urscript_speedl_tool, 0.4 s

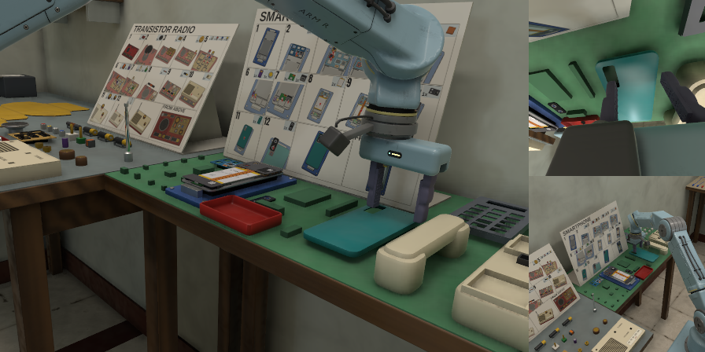R 160 188 567, -2 100 1, 72 3 -69, 56. Camera 222, 1 28 96, 100 -4 0

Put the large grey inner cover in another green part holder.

speedl(in_tool([-0.003, -0.054, -0.037, 0.00, 0.01, -0.55]), a=5)
rq_move(76)
